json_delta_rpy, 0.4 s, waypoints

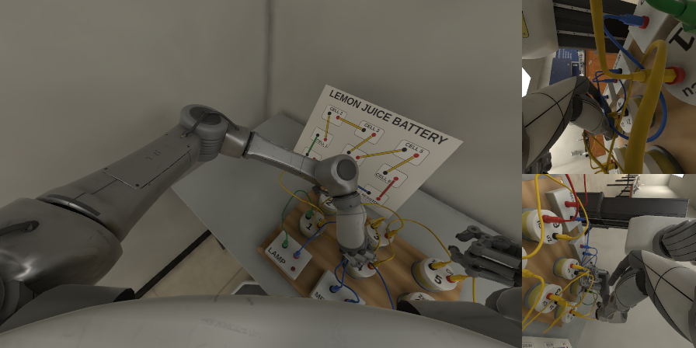R 254 -387 230, 63 54 -56, -65 76 0, 10, tips 17 32 122, 18 70 124, 7 47 80, -11 43 72. L 256 -266 102, -27 -69 -67, 93 -36 0, 0, tips 18 -39 121, 19 -61 123, 7 -48 67, -11 -47 60. Base. Camera 127 -1 618, 59 2 -81, 4 -100 0

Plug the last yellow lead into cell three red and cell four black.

{"right": {"position": {"x": 0.2, "y": 0.0, "z": -0.2}, "thumb": {"thumb_x": -0.2, "thumb_y": -0.2, "thumb_z": 0.1}, "index": {"index_x": -0.1, "index_y": -0.2, "index_z": 0.0}, "middle": {"middle_x": -0.1, "middle_y": 0.2, "middle_z": 0.3}, "ring": {"ring_x": 0.0, "ring_y": 0.0, "ring_z": 0.1}}, "left": {"position": {"x": 3.1, "y": 6.1, "z": -3.4}, "thumb": {"thumb_x": 1.0, "thumb_y": -11.9, "thumb_z": -3.7}, "index": {"index_x": 1.8, "index_y": 10.5, "index_z": -5.3}, "middle": {"middle_x": 0.0, "middle_y": 0.0, "middle_z": 0.4}, "ring": {"ring_x": 0.0, "ring_y": 0.6, "ring_z": 0.1}}, "base": {"forward": -0.1, "left": 0.0, "turn_left": 0.0}}
